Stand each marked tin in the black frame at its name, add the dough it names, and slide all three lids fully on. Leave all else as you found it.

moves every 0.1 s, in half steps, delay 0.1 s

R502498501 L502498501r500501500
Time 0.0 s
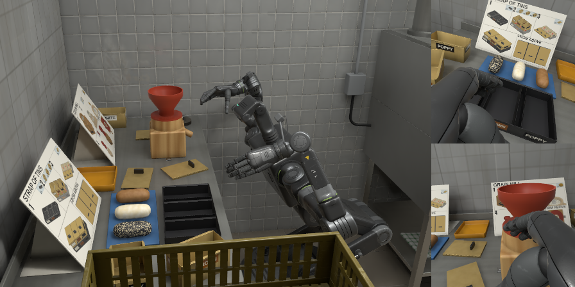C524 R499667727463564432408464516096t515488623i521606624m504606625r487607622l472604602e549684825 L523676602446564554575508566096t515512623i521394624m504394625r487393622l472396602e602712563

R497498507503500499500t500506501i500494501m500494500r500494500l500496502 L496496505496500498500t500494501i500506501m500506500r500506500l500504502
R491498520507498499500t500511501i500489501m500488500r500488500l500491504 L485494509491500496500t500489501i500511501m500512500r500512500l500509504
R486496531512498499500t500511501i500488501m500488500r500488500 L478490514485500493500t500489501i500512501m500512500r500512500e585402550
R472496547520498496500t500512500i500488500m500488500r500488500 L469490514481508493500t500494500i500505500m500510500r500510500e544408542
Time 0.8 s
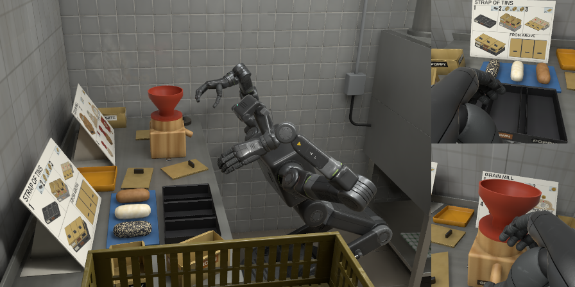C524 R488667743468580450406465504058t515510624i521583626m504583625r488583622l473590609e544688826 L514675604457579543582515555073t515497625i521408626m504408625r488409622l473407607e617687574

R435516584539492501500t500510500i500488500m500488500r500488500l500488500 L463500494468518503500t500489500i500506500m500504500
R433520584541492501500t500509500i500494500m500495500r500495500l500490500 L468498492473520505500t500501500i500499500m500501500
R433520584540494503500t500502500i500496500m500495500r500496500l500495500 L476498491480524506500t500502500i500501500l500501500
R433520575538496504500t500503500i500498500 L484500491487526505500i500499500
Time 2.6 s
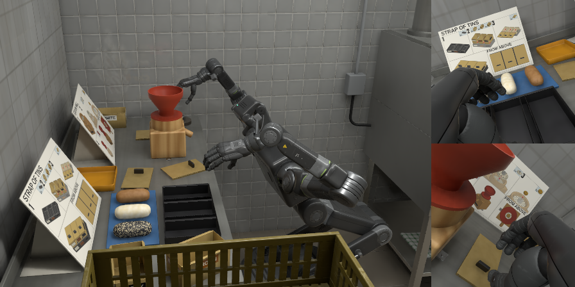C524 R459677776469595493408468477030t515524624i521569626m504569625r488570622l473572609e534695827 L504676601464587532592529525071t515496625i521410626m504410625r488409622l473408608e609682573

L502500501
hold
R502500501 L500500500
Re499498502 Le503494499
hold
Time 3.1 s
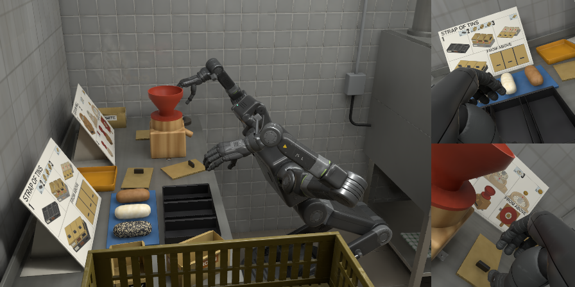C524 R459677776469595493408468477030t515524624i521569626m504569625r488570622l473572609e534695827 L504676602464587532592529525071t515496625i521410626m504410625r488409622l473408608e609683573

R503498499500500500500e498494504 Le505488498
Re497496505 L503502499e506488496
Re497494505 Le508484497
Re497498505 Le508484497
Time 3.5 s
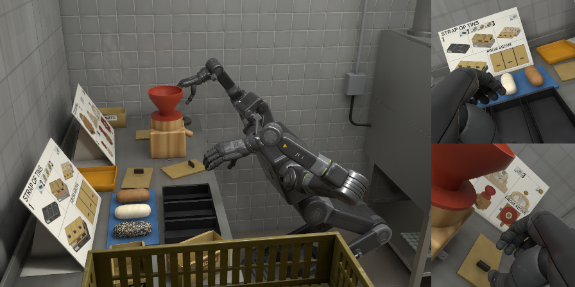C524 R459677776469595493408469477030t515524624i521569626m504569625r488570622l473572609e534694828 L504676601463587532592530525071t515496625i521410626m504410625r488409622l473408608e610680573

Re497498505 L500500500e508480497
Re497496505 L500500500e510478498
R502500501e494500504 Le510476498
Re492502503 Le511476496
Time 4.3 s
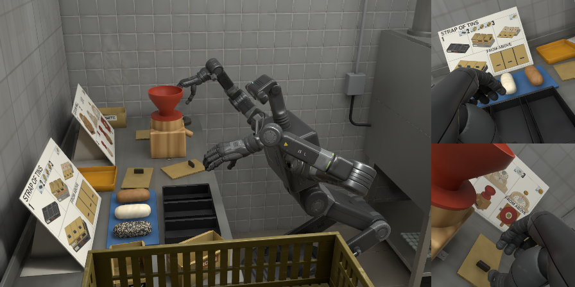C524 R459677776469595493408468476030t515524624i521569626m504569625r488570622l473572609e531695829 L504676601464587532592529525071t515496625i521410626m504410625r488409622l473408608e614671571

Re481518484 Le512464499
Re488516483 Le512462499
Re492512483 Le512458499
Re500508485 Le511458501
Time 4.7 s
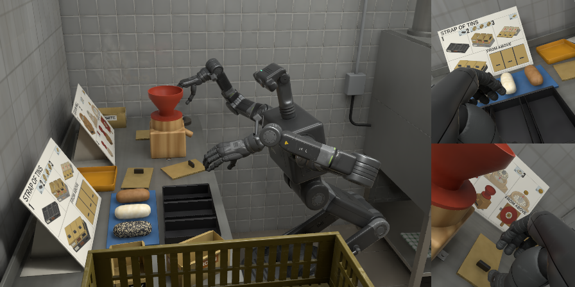C524 R459678776469595493408468477030t515524624i521569626m504569625r488570622l473572609e528699827 L504676601464587532592529525071t515496625i521410626m504410625r488409622l473408608e617664571

Re505504485 Le511458501
Re510500487 Le508458502
Re512498488 Le508458502
Re514498489 Le506460501
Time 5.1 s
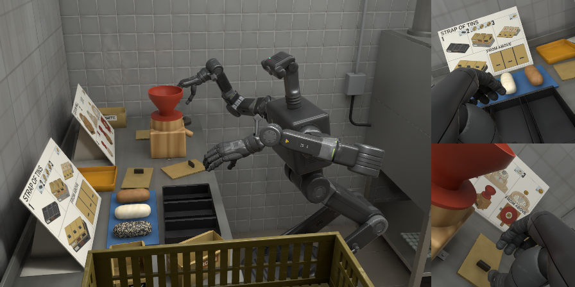C524 R460678776469595493408469477030t515524624i521569626m504569625r488570622l473572609e529700824 L504676602464587533592529525071t515496625i521410626m504410625r488409622l473408608e619655571

Re515496487 Le504458500
Re519494487 Le504454502
Re521492488 Le504452502
R500498500e523492489 Le501452503
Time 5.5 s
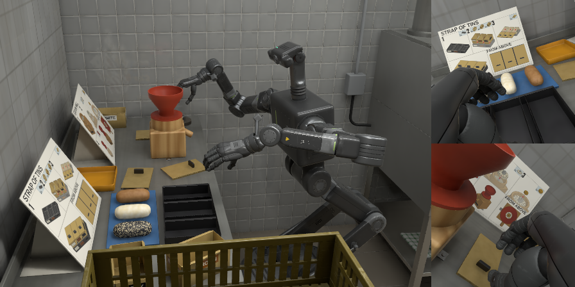C524 R460678776469595493408469477030t515524624i521569626m504569625r488570622l473572609e532699821 L504676601464587533592529525071t515496625i521410626m504410625r488409622l473408608e620646571

Re523490489 Le499450502
Re523488489 Le497450501
R500498500e525488489 Le497450501
Re525488489 Le496454500
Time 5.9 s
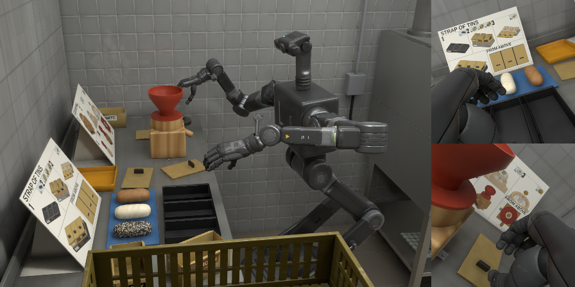C524 R460678776469595493408469476030t515524624i521569626m504569625r488570622l473572609e537697819 L504676602464587533592529525071t515496625i521410626m504410625r488409622l473408608e620636572

Re525486489 L500496500e494456499
Re525486489 Le494460499
Re525484489 Le493466497
R501498498e525482489 Le493470497
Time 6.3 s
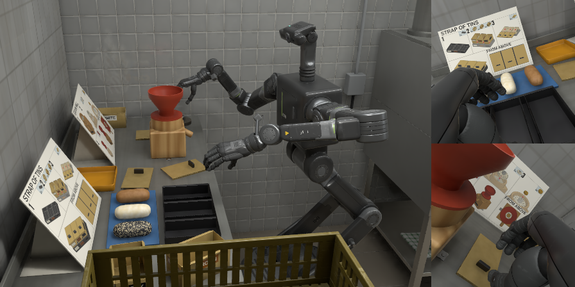C524 R460678777469595493408469477030t515524624i521569626m504569625r488570622l473572609e542695817 L504676602464587532592529525071t515496625i521410626m504410625r488409622l473408608e619627572

Re525482489 Le494474495
Re525482489 Le494478495
Re525482489 Le494482495
Re525480489 Le495482496
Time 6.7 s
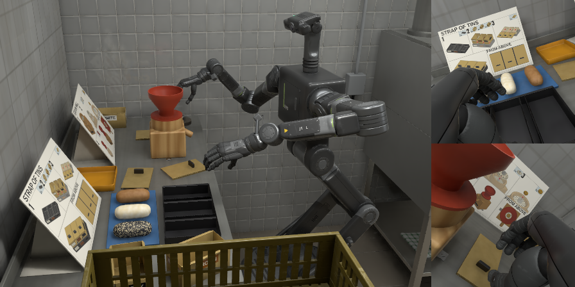C524 R460677776469595493408469477030t515524624i521569626m504569625r488570622l473572609e547691814 L504676602464587532592529525071t515496625i521410626m504410625r488409622l473408608e617621571

Re525478489 Le495482496
Re525476489 L500498500e495482496
Re522478490 Le495484496
R500498500e519482491 Le496486498
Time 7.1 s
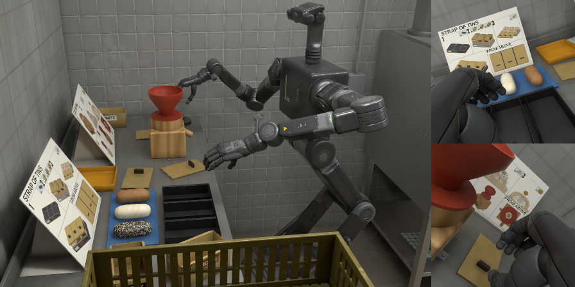C524 R460677776469595493408469477030t515524624i521569626m504569625r488570622l473572609e553686812 L504676602464587532592529525071t515496625i521410626m504410625r488409622l473408608e615616570

Re514486493 L500498500e496488498
Re511486494 Le496490498
Re511488496 Le498492499
Re509488495 Le498492499
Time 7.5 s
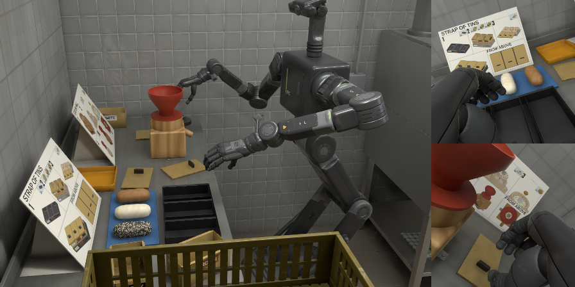C524 R460677776469595493408469477030t515524624i521569626m504569625r488570622l473572609e555683811 L504676602464587532592529525071t515496625i521410626m504410625r488409622l473408608e614614570

Re509490495 L500498500e498492499
hold
Re503494497 Le500496500
R500498500
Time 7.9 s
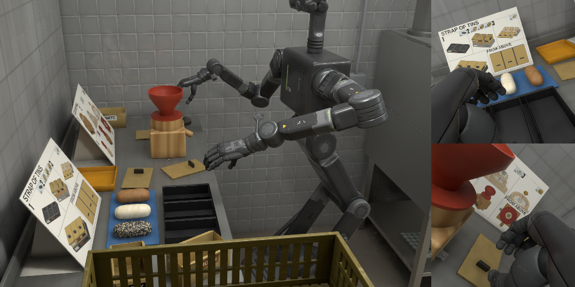C524 R460677776469595494408469477030t515524624i521569626m504569625r488570622l473572609e557681810 L504676602464587532592529525071t515496625i521410626m504410625r488409622l473408608e614613569

hold
hold
hold
hold
B502497498
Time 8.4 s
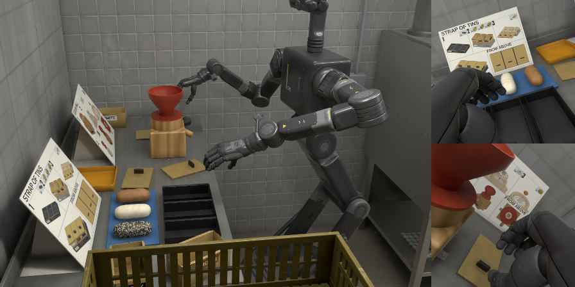C524 R460677776469595493408469477030t515524624i521569626m504569625r488570622l473572609e557681810 L504676602464587532592529525071t515496625i521410626m504410625r488409622l473408608e614613569

B508489494
B516477487
B524465481
B531455476
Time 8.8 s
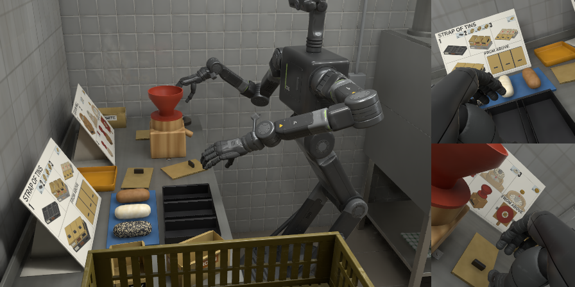C524 R457676783469595495408468479030t515524624i521569626m504569625r488570622l473572609e553681817 L497676607464587534593530523071t515496625i521410626m504410625r488409622l473408608e601612575

B534450473
B535449472
B532452473
B527460478
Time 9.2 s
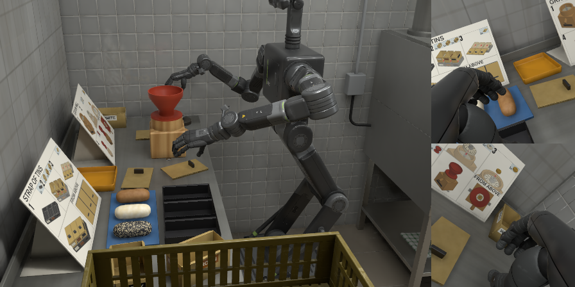C524 R444678808469595496406469485030t515524624i521569626m504569625r488570622l473572609e545681832 L472676630467588535594529516071t515496625i521410626m504410625r488409622l473408608e578613588

B521468482
B513481489
hold
hold
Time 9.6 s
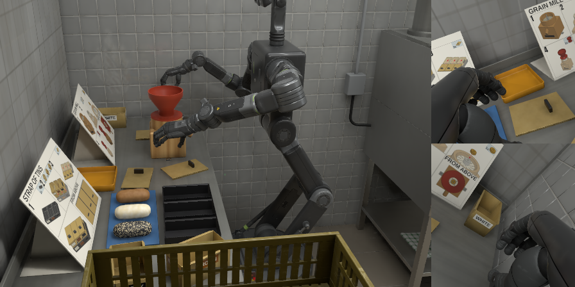C524 R437678827469595498406469490030t515524624i521569626m504569625r488570622l473572609e539681845 L456676648469588537595529511071t515496625i521410626m504410625r488409622l473408608e560613599

hold
hold
hold
hold
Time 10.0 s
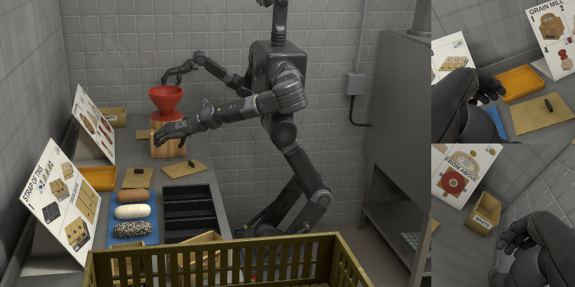C524 R438677826469595498406468490030t515524624i521569626m504569625r488570622l473572609e539681845 L457676646469587538595529511071t515496625i521410626m504410625r488409622l473408608e560613599

hold
hold
hold
R486502496500500504500
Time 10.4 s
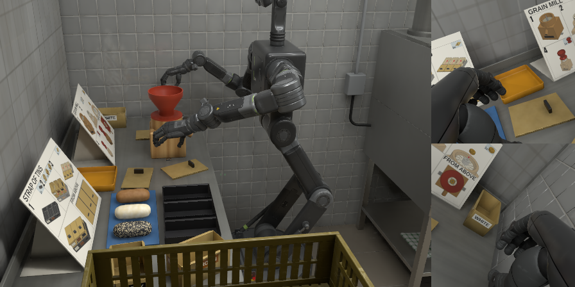C524 R437677827469595498406469490030t515524624i521569626m504569625r488570622l473572609e539681845 L456676647469587537595529511071t515496625i521410626m504410625r488409622l473408608e560613599

R468510492499498506500
R442520487
R420524483499498502500
R404528480500498500500
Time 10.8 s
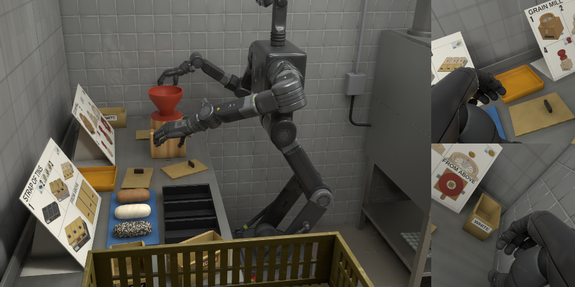C524 R429680824466594497406466489030t515524624i521569626m504569625r488570622l473572609e532682842 L456676647469587537595529511071t515496625i521410626m504410625r488409622l473408608e560613599

R396532478501496498500
R392532476
R395532476500498500500
R394532477500498500500
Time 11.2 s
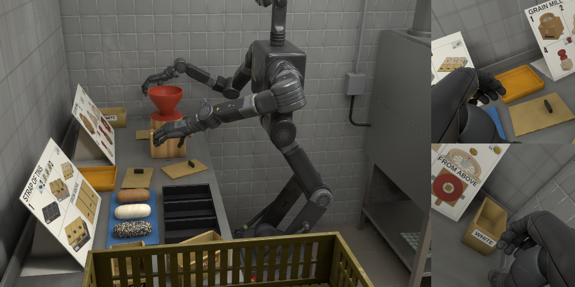C524 R411686820468595497406468487030t515524624i521569626m504569625r488570622l473572609e519680837 L456676647469587537595529511071t515496625i521410626m504410625r488409622l473408608e560613599

R396530478499498502500
R401528481498498504500
R414526482498498504500
R436518486500498504500
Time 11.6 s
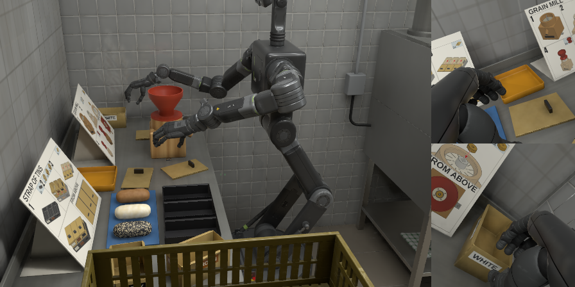C524 R389693816468595495406468486030t515524624i521569626m504569625r488570622l473572609e502675827 L456676647469587537595529511071t515496625i521410626m504410625r488409622l473408608e560613599

R458510491500498504500
R481502498
hold
hold
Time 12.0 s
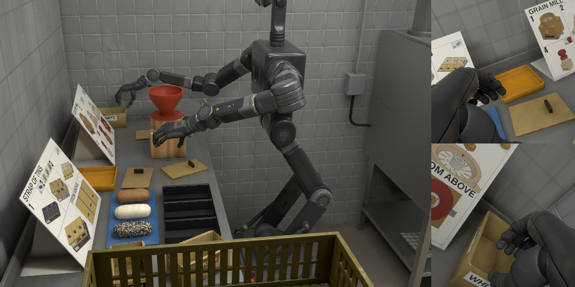C524 R379696814466594495407466485030t515524624i521569626m504569625r488570622l473572609e494670821 L456676647469587537595529511071t515496625i521410626m504410625r488409622l473408608e560613599

hold
hold
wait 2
R501498503
hold
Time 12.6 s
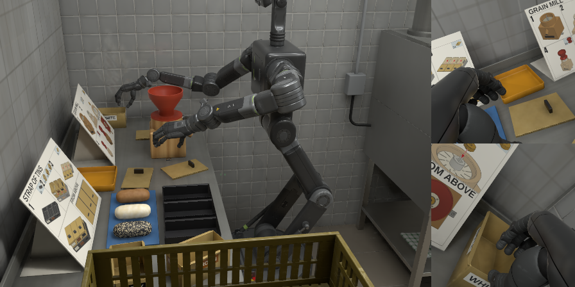C524 R379696814466594495407466485030t515524624i521569626m504569625r488570622l473572609e494670821 L456676647469587537595529511071t515496625i521410626m504410625r488409622l473408608e560613599

hold
hold
R505512503
R509528504
R511544505
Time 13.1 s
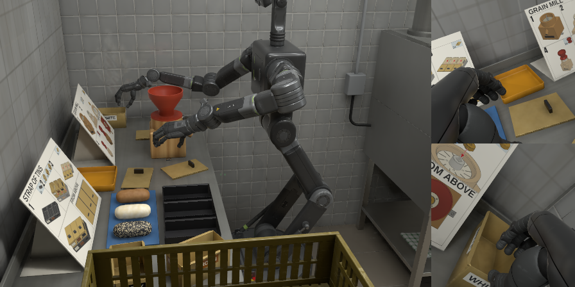C524 R379697814466594495407466485030t515524624i521569626m504569625r488570622l473572609e494670821 L456676647469587537595529511071t515496625i521410626m504410625r488409622l473408608e560613599

R507548503500502500500
R505542503
R504530502
R502512501
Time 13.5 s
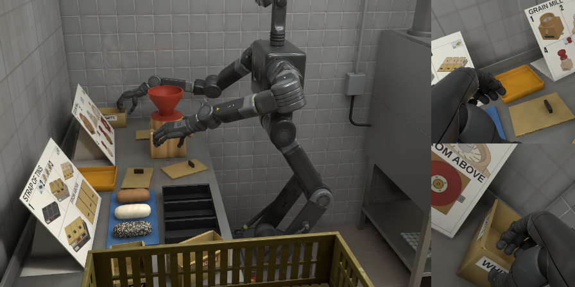C524 R380706814466594495407466486030t515524624i521569626m504569625r488570622l473572609e496673820 L456676647469587537595529511071t515496625i521410626m504410625r488409622l473408608e560613599

hold
hold
R502498501
Rt500503500i500496500m500497500r500497500l500497500
Rt500505500i500494500m500495500r500495500l500495500
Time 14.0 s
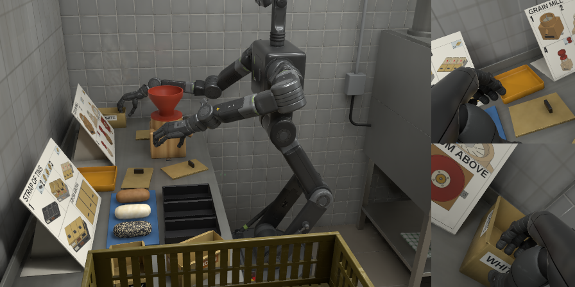C524 R380708815466594495407466486029t515525624i521569626m504569625r488570622l473572609e496673820 L456676647469587537595529511071t515496625i521410626m504410625r488409622l473408608e560613599

Rt500505500i500494500m500495500r500495500
Rt500505500i500494500m500495500r500495500l500495500
Rt500504500i500494500m500495500r500495500l500495500
Rt500504500i500494500m500495500r500495500l500495500
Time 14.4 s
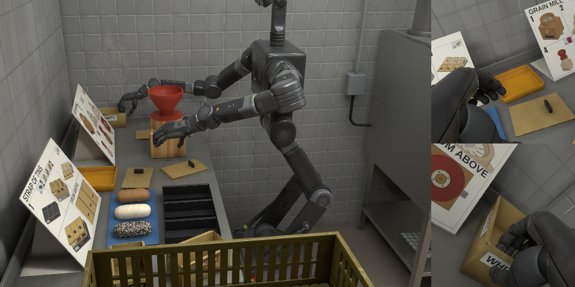C524 R380708814466594495407466486016t515531625i521561626m504562626r488563622l472565609e496673820 L456676647469587537595529511071t515496625i521410626m504410625r488409622l473408608e560613599

Rt500505500i500494500m500495500r500494500l500495500
Rt500505500i500494500m500495500r500494500l500495500
Rt500505500i500493500m500495500r500494500l500495500
Rt500505500m500494500r500494500l500495500
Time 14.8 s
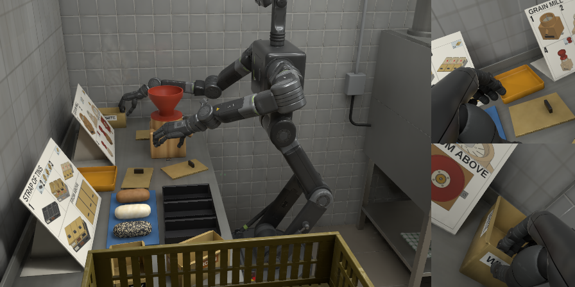C524 R380708814466594495407466486005t515535625i521555626m504557626r488557622l472560609e496673820 L456676647469587537595529511071t515496625i521410626m504410625r488409622l473408608e560613599

Rt500505500i500498499m500494500r500495500l501500500 L503496503498502499500
Rt500507498i499493498m500499499r500493500l500499500 L504488511491508500500
R504496502t502521491i499487495m500497497r500496498l501498500 L507478519482516501500
R501482503t504533483i498481491m501493495r501493497l500498499 L510470527475522502500
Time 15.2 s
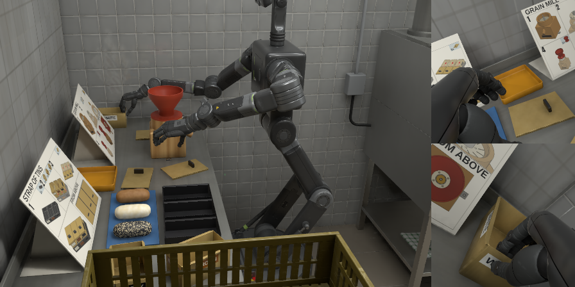C524 R380708814466594495407466485001t515537625i521552626m504553626r487552623l472558609e496673820 L456675648470589535595530506071t515496625i521410626m504410625r488409622l473408608e559611599

R502462501497500501500t505536481i498479490r502493497l500497499 L514468531472524503500
R503434497i497479490m501492496r501494497 L519468531471524502500
R510416492499498502500l500499500 L522468530472524504500
R514400484501498503500i497477489 L522468528471524506500
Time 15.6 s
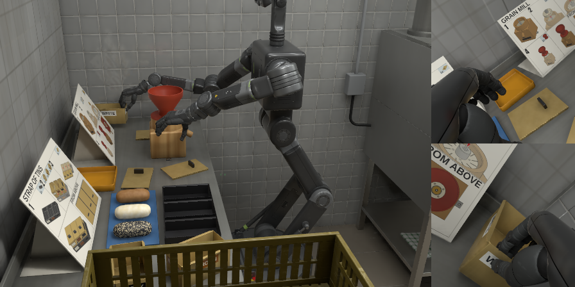C524 R381700814467594494407466486000t516539624i522552626m505551624r487550622l472555609e496672821 L459669653474594521594530484071t515496625i521410626m504410625r488409622l473408608e557601602

R516396479r501496498 L525470527472522509500
R518398475501500503500 L524472524475520511500
R518396475 L521476521481516509500
R519396473501498503500 L514484513489510506500
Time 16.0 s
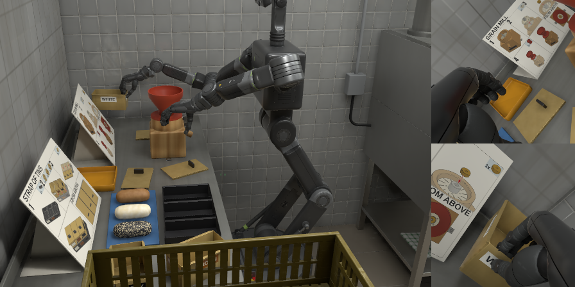C524 R384680810466594494407466485000t516539624i522552626m505551624r487550621l473555609e495670823 L463663658469595508588531464071t515496625i521410626m504410625r488409622l473408608e558594604

R518396475m499494497l500499500
R518398475e475472493 L502498501
R517396477
R516408479
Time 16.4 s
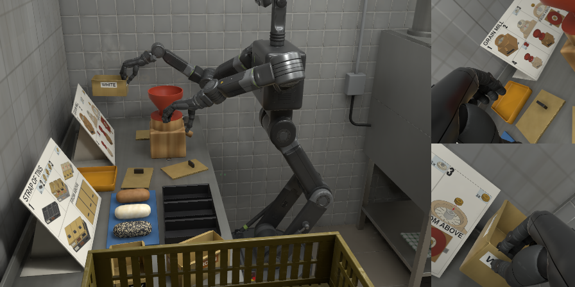C524 R387659804466594494408465484000t516539624i521552626m504551624r487550621l473554609e491665824 L464662659468595505586531461071t515496625i521410626m504410625r488409622l473408608e558592604

R514422484
R510446489500498500500
R507464494
R505482498
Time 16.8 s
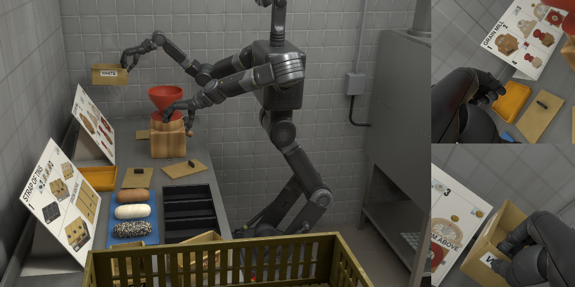C524 R389645801466594494408466483000t516539624i521552626m504551624r487550621l473554609e486658822 L464662659468595505586531461071t515496625i521410626m504410625r488409622l473408608e558592604

hold
Rt503535482m501495498l500499500
hold
hold
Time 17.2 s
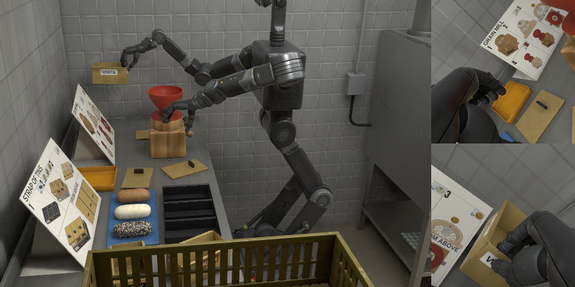C524 R389644801466594494407466483000t516539624i521552626m504551624r487550621l472553609e485657822 L464662659468595505586531461071t515496625i521410626m504410625r488409622l473408608e558592604

R502496501501500503500 B499503501
B498509502
B497516504
B496523506
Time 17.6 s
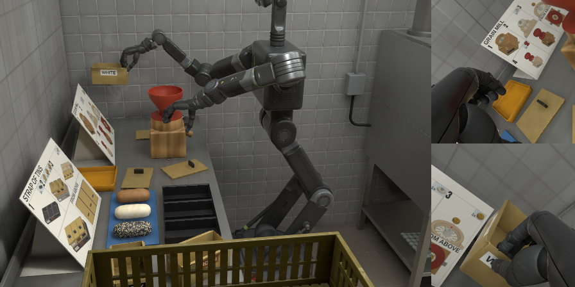C524 R390645798466594494408466483000t516539624i521552626m504551625r487550621l472553609e486657819 L465662657468595505587531461071t515496625i521410626m504410625r488409622l473408608e560592601

B494529508
B492536509
B491541511
B490546512
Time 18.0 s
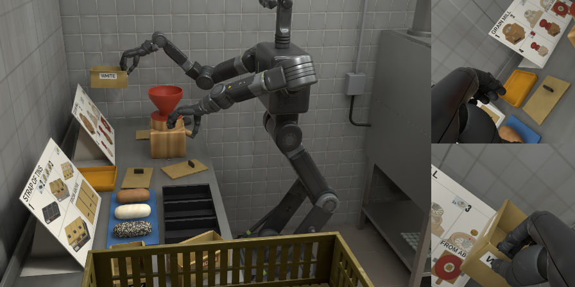C524 R393644782466594493408466481000t516539624i521552626m504551625r487550621l472553609e488657808 L472662642468595504588531463071t515496625i521410626m504410625r488409622l473408608e566592592

B489551514
B488556514
B487558515
B486562516
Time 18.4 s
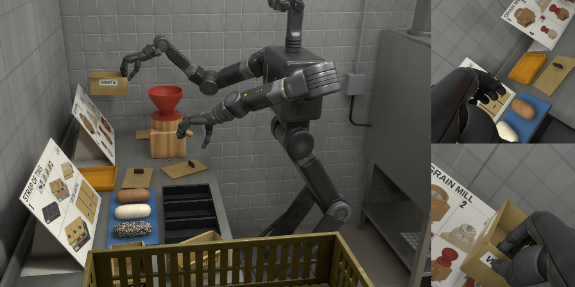C524 R399644755467594492409466477000t516539624i521552626m504551625r487550621l472553609e493657785 L483662618468595503589531467071t515496625i521410626m504410625r488409622l473408608e579592572

B486565518
B486567518
B485567518
Rt502534482 B485568518
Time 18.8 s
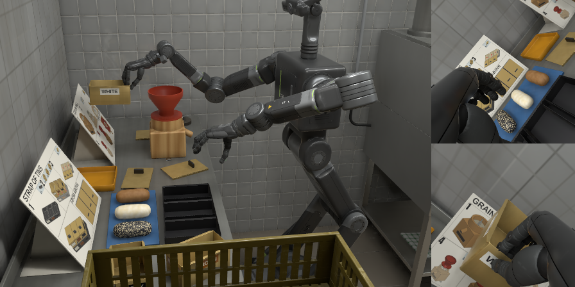C524 R408644720467594491410466472000t516539624i521552626m504551625r487550621l472553609e500657756 L499662588468595502590531471071t515496625i521410626m504410625r488409622l473408608e597592548

B485568518
B485567517
B485565517
B486563517
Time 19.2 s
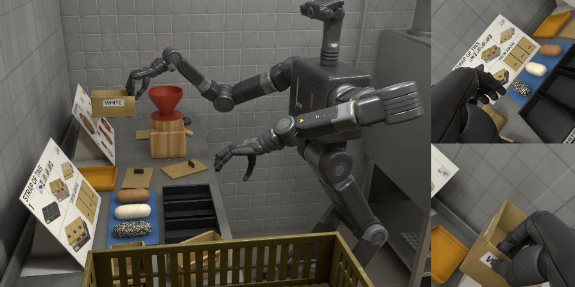C524 R420644685467594489412466468000t516539624i521552626m504551625r487550621l472553609e510657726 L517662558468595500592532476071t515496625i521410626m504410625r488409622l473408608e617592523

B487561516
B487558515
B488553514
B490548513
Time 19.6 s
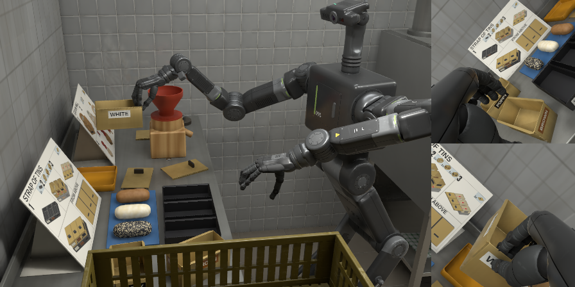C524 R431644654468594488413466464000t516539624i521552626m504551625r487550622l472553609e520657699 L535662532468595499593532480071t515496625i521410626m504410625r488409622l473408608e636592501

Rt502534481i497476488m500496498r501495498 B491544511
B492537510
B493532509
B495526507
